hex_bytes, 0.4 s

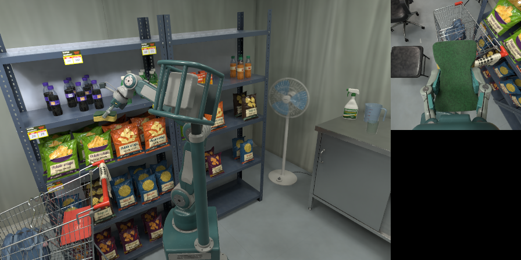R -438 370 1112, -73 68 -7, -10 0 100, 42. Base. Camera 1782, -2 39 92, 100 6 0

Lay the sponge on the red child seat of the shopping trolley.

7FD80C7FC8008008006C383489182F
